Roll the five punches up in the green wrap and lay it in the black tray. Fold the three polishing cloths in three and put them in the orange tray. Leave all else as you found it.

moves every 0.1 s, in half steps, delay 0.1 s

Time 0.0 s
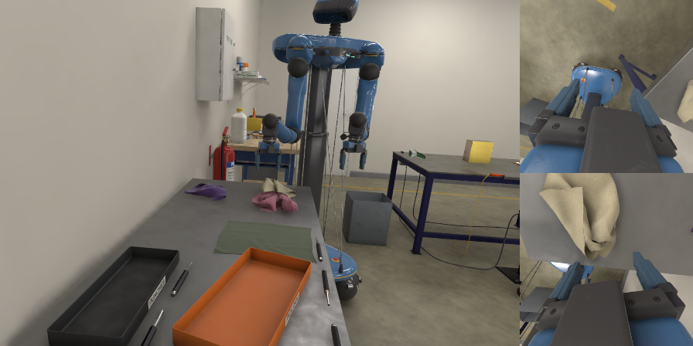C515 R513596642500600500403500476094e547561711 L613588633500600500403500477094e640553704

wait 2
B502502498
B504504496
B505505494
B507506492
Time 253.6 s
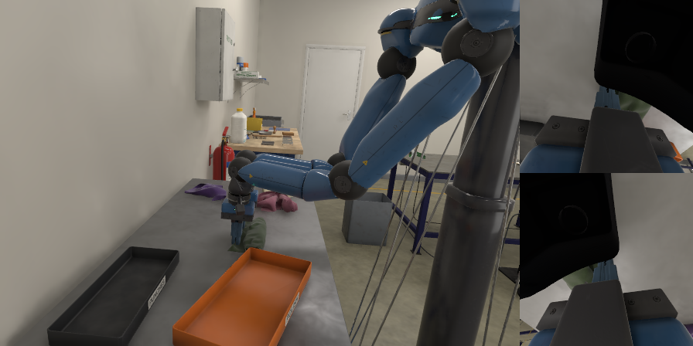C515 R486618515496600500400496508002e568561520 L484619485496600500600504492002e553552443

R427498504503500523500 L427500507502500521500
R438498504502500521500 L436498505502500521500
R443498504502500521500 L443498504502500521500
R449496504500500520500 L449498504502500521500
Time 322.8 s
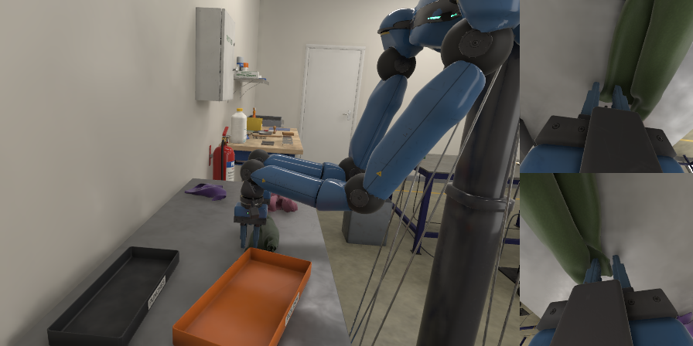C515 R501619525500600500400500508024e580565523 L496619480500600500600500492026e563559437

R500500500
hold
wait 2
L500500500
R500502500 L500504500
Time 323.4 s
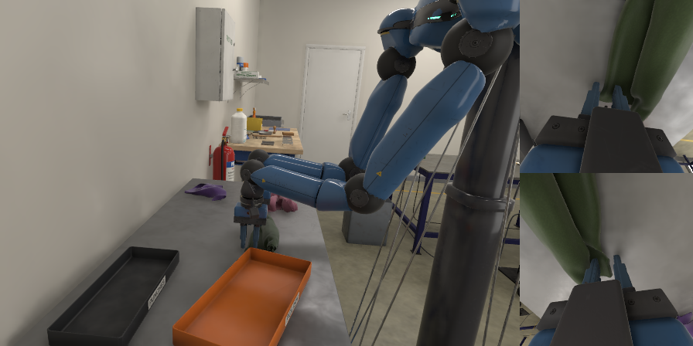C515 R500619525500600500400500508027e580565523 L496619480500600500600500492026e563559437

R500504500 L500506500
R501506499 L500506500
hold
R500506500
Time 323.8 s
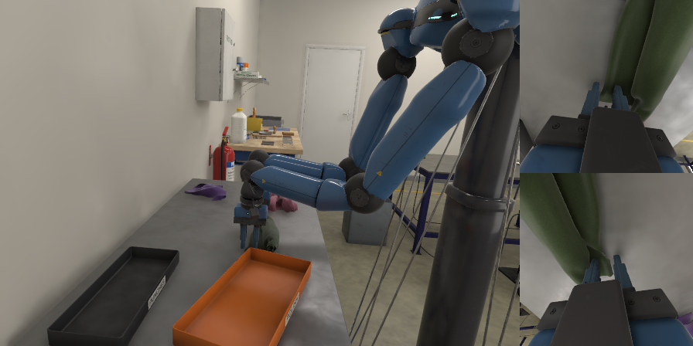C515 R500620525500600500400500508027e580565523 L496620480500600500600500492026e563559437

R500506500500500500495 L500506500500500500496
R503506500 L503506500
R504506501500500500491 L504506499500500500492
R506504500 L504506499
R503504500500500500495 L504506499500500500494
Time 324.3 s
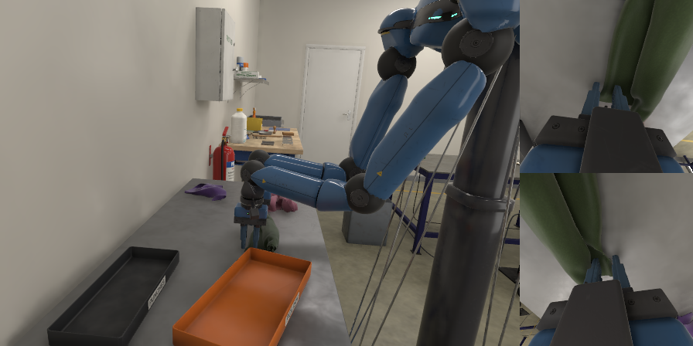C515 R501620525500600500400500508018e580565523 L496620480500600500600500492019e563559437

R503506500 L504506499
R503506500500500500497 L504506499500500500497
R506506500 L506506500
R506506500500500500497 L506506500500500500497
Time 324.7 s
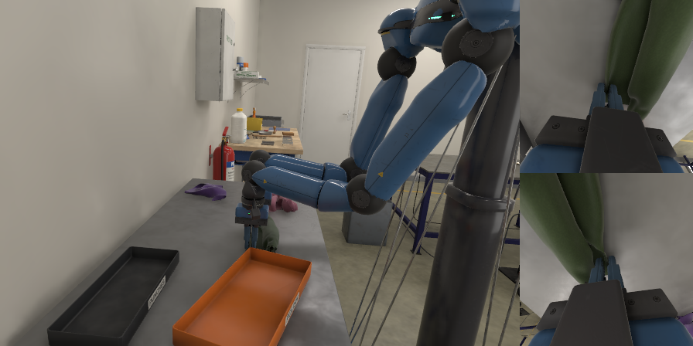C515 R502620525500600500400500508010e581566523 L497620480500600500600500492010e564559437

R506506500
R504506501499500499497 L504506499
R506506500 L507506498
R506506500500500500500 L507506498499500499495
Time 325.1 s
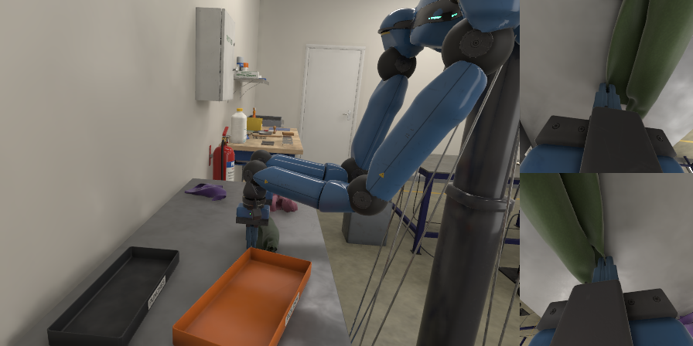C515 R502620525500600500400500508002e582566523 L498620480500600500600500492004e565560437

R506506500
L504506499
hold
R503506500
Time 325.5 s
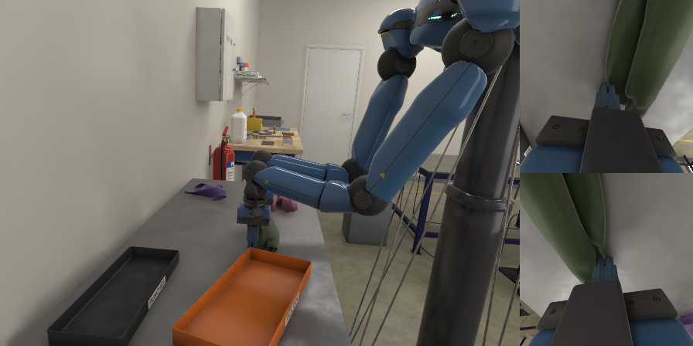C515 R503620525500600500400500508002e583566523 L498620480500600500600500492002e565560436

L503506500
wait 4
R503500500 L503502500500500500500
R503496500 L506496500
R503488500500500503500 L508488500500500503500
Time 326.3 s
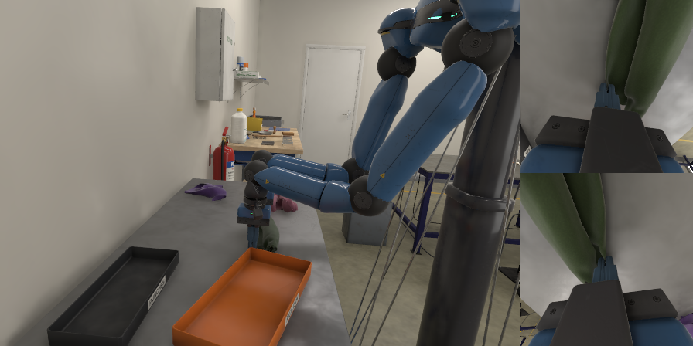C515 R503619525500600500400500508002e583566523 L499620480500600500600500492002e565560436

R503480500 L508482500
R504478499500500503500 L508478500501500504500
R504478499499500504500 L508478500501500504500
R507478498500500506500 L511478500500500506500
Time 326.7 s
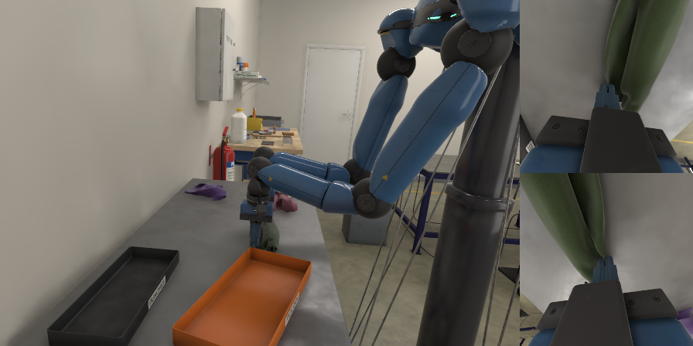C515 R504616525498600500400498508002e584566523 L500616480498600500600502492002e568561435

R508476500502500507500 L511476500500500506500
R510476498500500508500 L511476500500500508500
R513476498500500508500 L511476500502500510500
R514476500502500510500 L513478498502500510500
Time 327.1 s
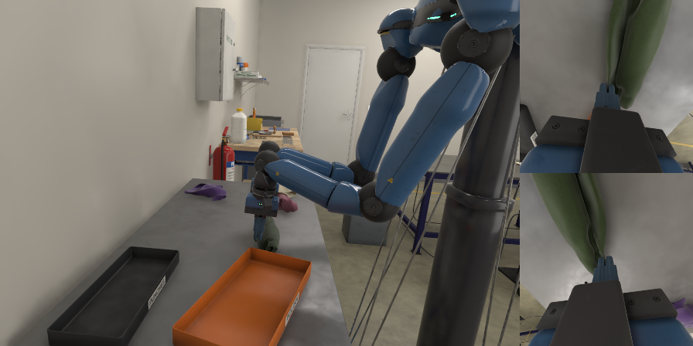C515 R506610525492600500401492508002e590567523 L503610480492600501599508492002e573563433

R517478500500500511500 L516480498499500510500
R517480500500500511500 L517480500500500511500
R518480498500500511500 L518480498500500511500
R521480498500500511500 L521480498500500511500
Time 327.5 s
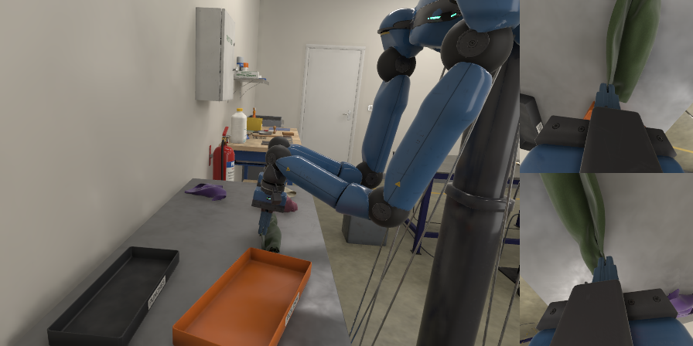C515 R509606524485599501401485508002e595568523 L506606480485599501598515492002e577565431

R521482498502500510500 L521482498502500510500
R518486498500500508500 L518486498500500508500
R513490498500500506500 L513490498500500506500
R506496500 L507496498500500503500
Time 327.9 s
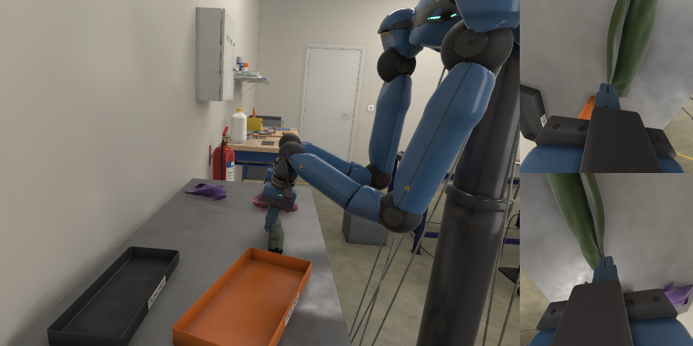C515 R513602524478597501403478508002e603569523 L510602479477597502597523492002e582566428

R501500501501500501500
hold
hold
hold
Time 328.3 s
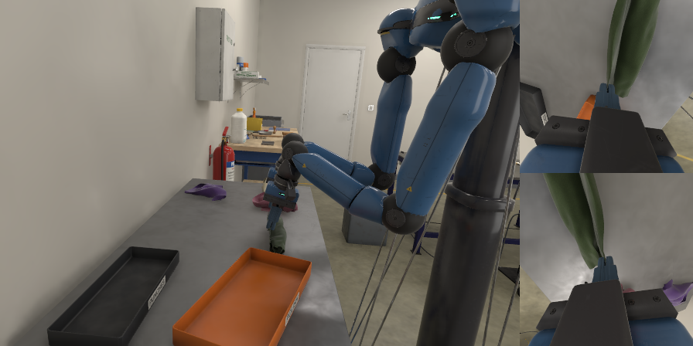C515 R514602524476597502403476508002e604569523 L511602479476597502597524492002e583566428

hold
R507500498500502503500 L506500500500500503500
R513502498 L511502500501500504500
R518506498500500506500 L520506500502500507500
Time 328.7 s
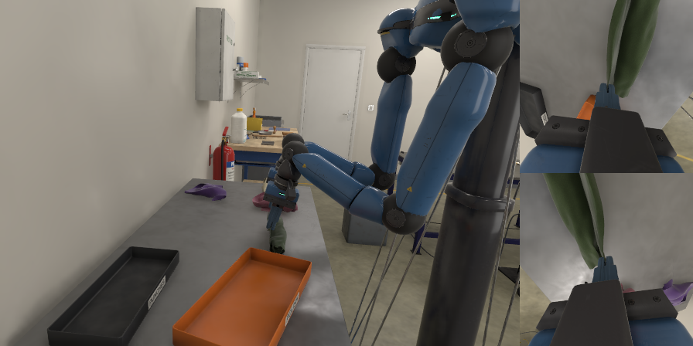C515 R514602524476597502403476508002e605569523 L511602479476597502597524492002e583567427

R525508497500500508500 L524508498502500507500
R528510497502500510500 L527510498500500508500
R525510497500500508500 L524510498502500507500
R521512498500500506500 L520512500500500506500
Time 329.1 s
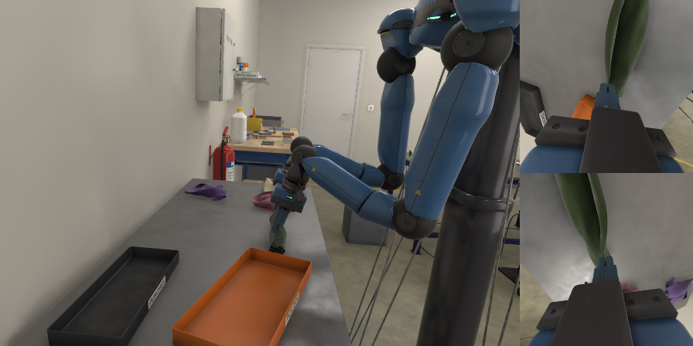C515 R519604523471596503405471508002e614568523 L516604479471596502595529492002e589568424

R517514500501500504500 L516514498500500506500
R513514498500500503500 L516514498
R513514498499500504500 L514514500500500503500
R514516500 L513516498500500503500
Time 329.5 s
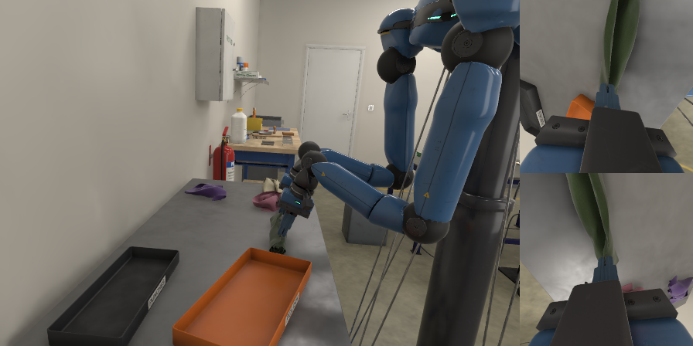C515 R523607523467594503406467508002e622567523 L520607479467594503594533492002e593568420

R513516498500500503500 L513518498
R513518498 L513518498
R513520498 L511520500
R508518500 L510518498
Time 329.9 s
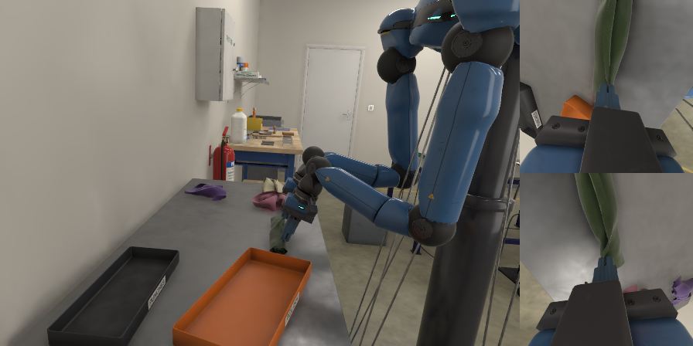C515 R526611523466594503406466508002e626566523 L523611478466594503594534492002e595568418

R506516500 L507514498
R504508499 L504508501
hold
hold
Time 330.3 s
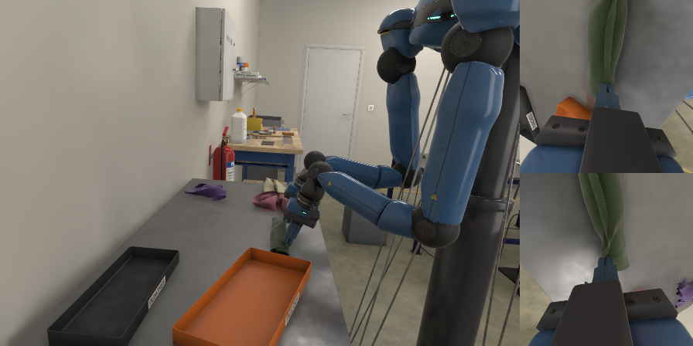C515 R528614522466594503406466508002e627566523 L524614478466594503594534492002e596568417

hold
hold
hold
R500500503501500496515 L499500499500500497515
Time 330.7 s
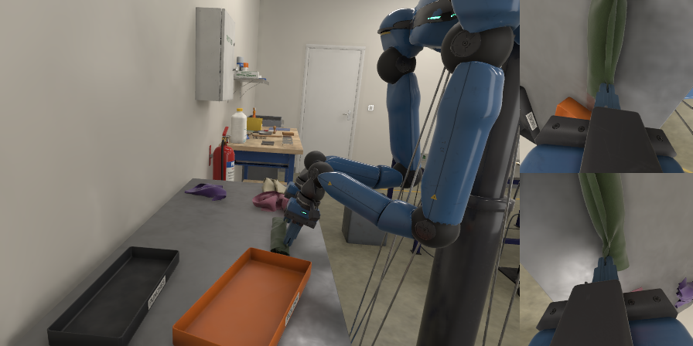C515 R528614522466594503406466508002e627566523 L524614479466594503594534492002e596568417

R500500503501500490500 L500500497498500493500
R499502501500500486500 L501502499498500487500
R501504501498500484500 L503504500500500483500
R508504500498500484500 L506506500500500483500
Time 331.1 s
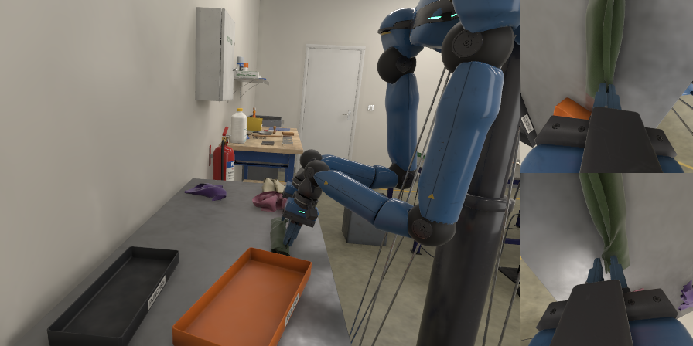C515 R527614523473596503404473508017e623566523 L525614478473596502596527492011e595568418

R513504498500500483500 L511506500498500484500
R518508498498500482500 L518508498498500482500
R521510498497500480500 L521510498497500480500
R520510500498500482500 L521512498498500482500
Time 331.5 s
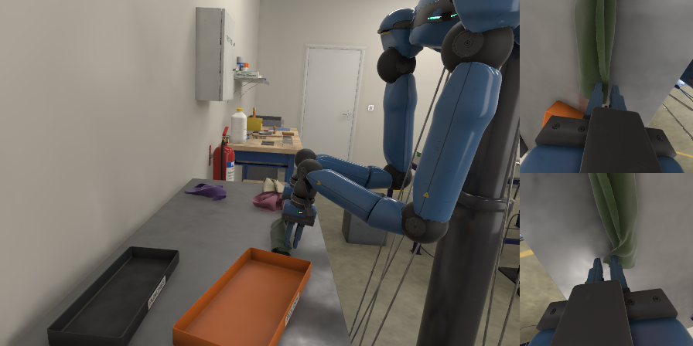C515 R531616522486599501401486508017e619567523 L527615478486599502599514492017e592568421

R517508500500500486500 L518512498500500486500
R514506500501500490500 L516510498498500490500
R513504498500500494500 L513506498498500493500
R510494501 L510496496
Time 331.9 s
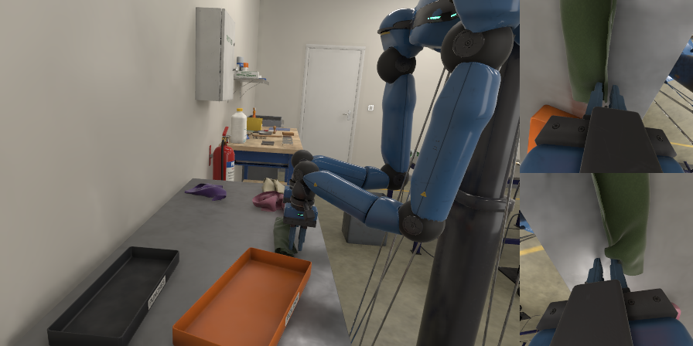C515 R534617522496600501400495508017e616568523 L531617478495600500600505492017e591568422

R507484504 L505486491500500500500
R504476504 L501476490
R503474506500500503540 L498472490500500503540
R493470507500500503540 L491470489500500503540
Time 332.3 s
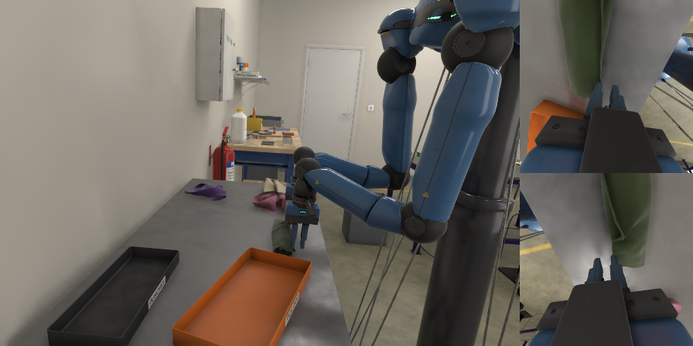C515 R536614523496600501400495509017e617568523 L532614476495600501600505492017e591568421

R486470509500500500540 L483470489500500500540
R475474509500500500540 L472474492500500500540
R468480508501500499540 L466480495500500500540
R462492505501500496528 L463490498499500496527
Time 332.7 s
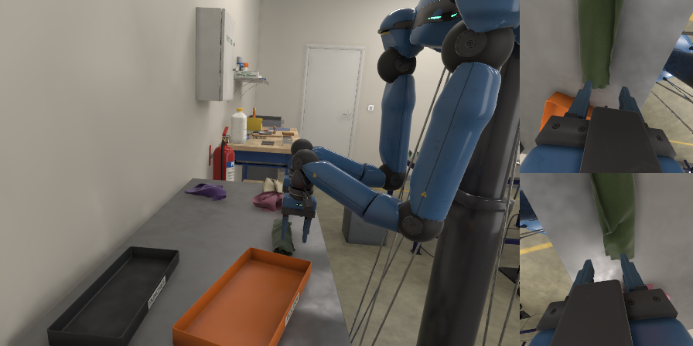C515 R531607525495600501401495509057e611568522 L527607474494600501599506491057e589568423

R460500504500500494500 L462500502500500494500
R466504503498500493500 L465504502500500494500
R475504503498500493500 L473504502500500494500
R486502500 L486500500499500496500
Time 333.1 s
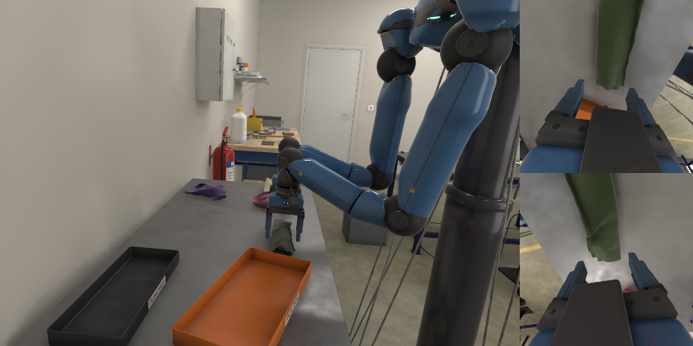C515 R523608526500600500400500509078e601568523 L519608474499600501600501491079e582566427

hold
hold
L503500500
hold
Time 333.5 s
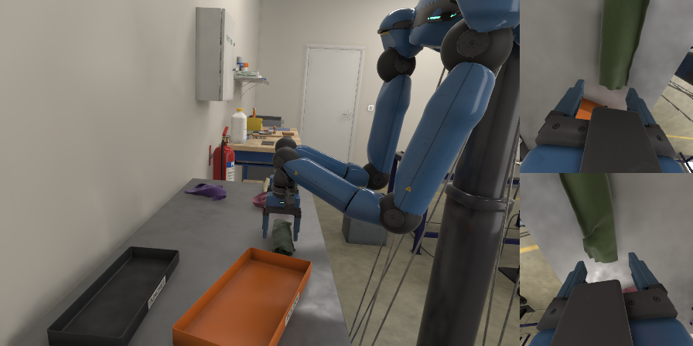C515 R523608526500600500400500509078e600568523 L519608474500600500600500491079e581566427

hold
L499502501
hold
L501500501
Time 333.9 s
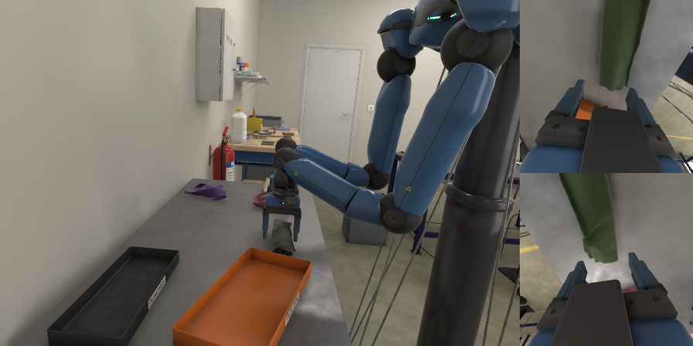C515 R523608526500600500400500509078e600568523 L519608474500600500600500491079e581566428

hold
hold
hold
R503508500 L504508499
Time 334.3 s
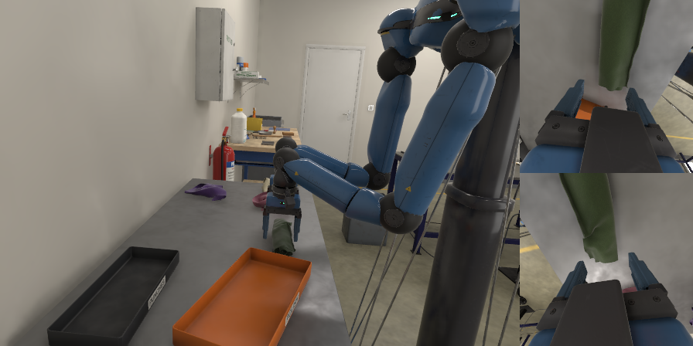C515 R523608526500600500400500509078e600568523 L519608475500600500600500491079e581566427

R506516500 L507516498
R507524498 L510522498
R508528497 L511526500
R506530497 L508530500
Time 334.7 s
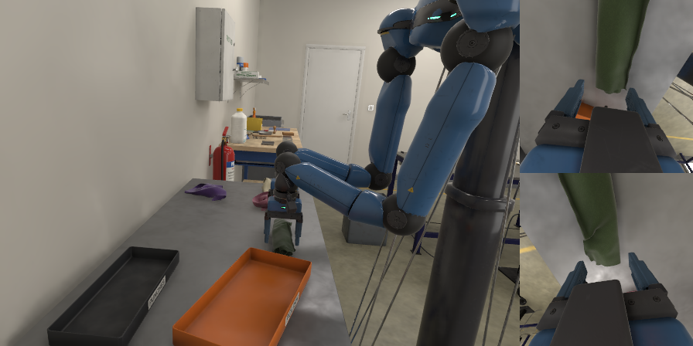C515 R524613526500600500400500509078e603569523 L521613474500600500600500491079e583567426

R503530500 L503530500
R500526500 L500526500
R500520500 L501520499
R501510499 L500510500
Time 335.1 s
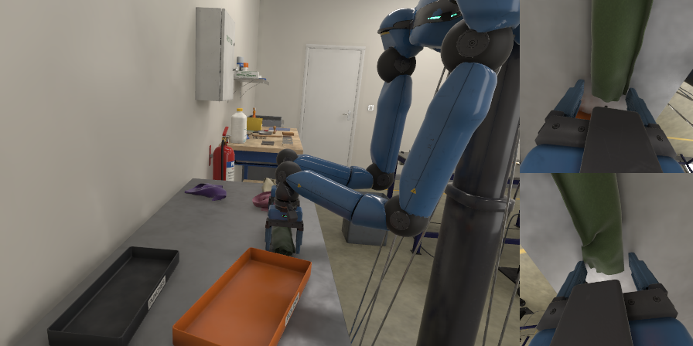C515 R525619525500600500400500508078e604569523 L521619474500600500600500491079e584567426

L500504500
R500500500
hold
hold
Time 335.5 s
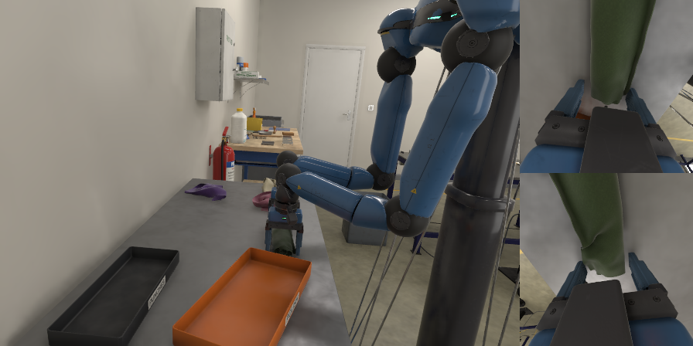C515 R525619525500600500400500508078e604569523 L521619474500600500600500491079e584567426

hold
L500498500
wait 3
R500500500500500500488 L500498500500498500486
hold
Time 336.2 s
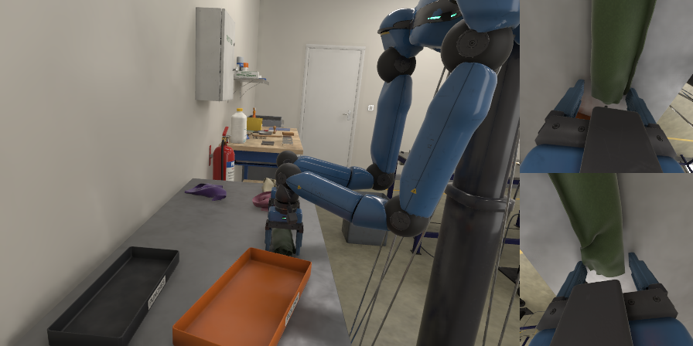C515 R525619525500600500400500509078e604569523 L521619474500600500600500492079e584567426

hold
R500498500
L500500500
hold
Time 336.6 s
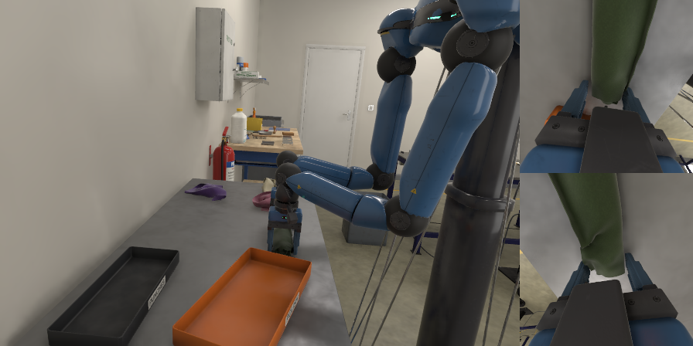C515 R525619525500600500400500509066e604569523 L521619474500600500600500492065e584567426

R500500500500500500487 L500500500500500500487
R499500499
hold
hold
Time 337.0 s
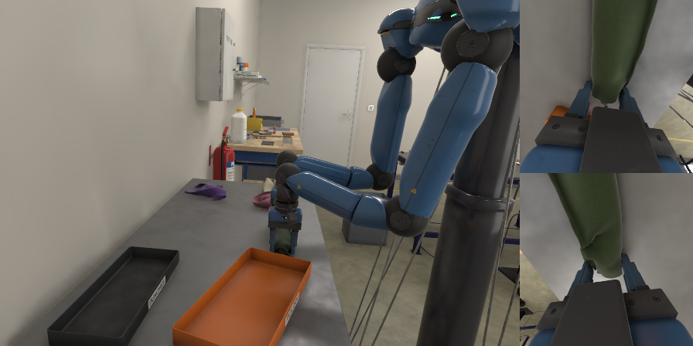C515 R524619525500600500400500509053e604569523 L521619474500600500600500492052e584567426

R500500500500500500490 L500500500500500500490
R499500501500500500490 L499500501500500500490
R497500500500500500496 L499498501500500500497
hold
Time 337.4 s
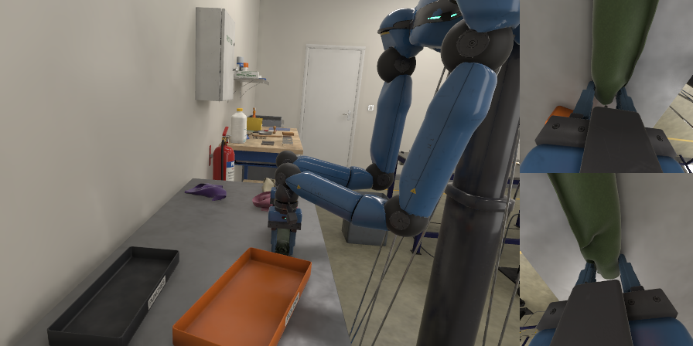C515 R524619525500600500400500509043e603569523 L521619475500600500600500492039e584567426

L500500500
hold
hold
hold
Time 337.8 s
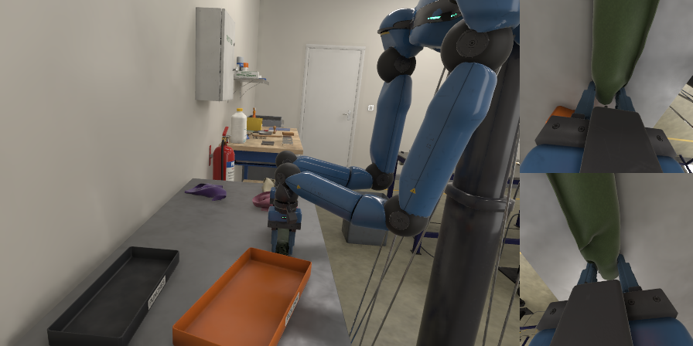C515 R524619525500600500400500508039e603569523 L521619475500600500600500492039e584567426

R500498500500500500490 L500500500500500500490
R500498500500500500490 L500500500500500500490
R500500500500500500496 L500500500500500500490
hold
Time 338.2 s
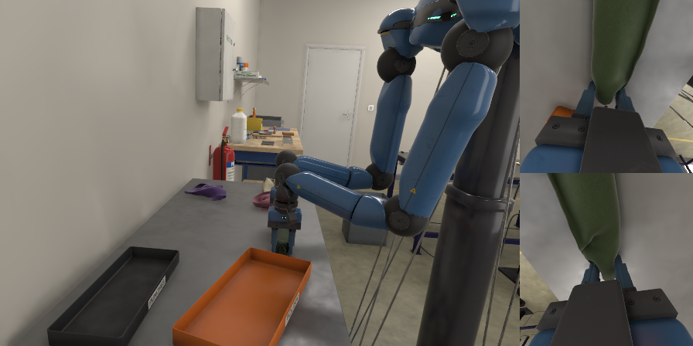C515 R524619525500600500400500508025e603569523 L521619475500600500600500492035e584567426

L499498499500500500496
hold
L500500500
hold
